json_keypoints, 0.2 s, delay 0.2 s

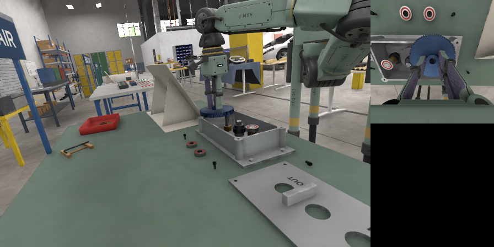R 572 -199 984, 1 0 -100, -37 -93 0, 28. Base. Camera 1070 247 1139, -60 -74 -30, -75 65 -12
{"arm": {"points": [570.7, -198.5, 1103.8, 580.7, -176.6, 983.8, 563.0, -221.2, 983.8]}, "base": [0.0, 0.0, 0.000]}

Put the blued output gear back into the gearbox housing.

{"arm": {"points": [541.3, -183.2, 1099.3, 545.1, -174.2, 979.3, 537.5, -193.1, 979.4]}, "base": [0.1, -0.1, 0.000]}
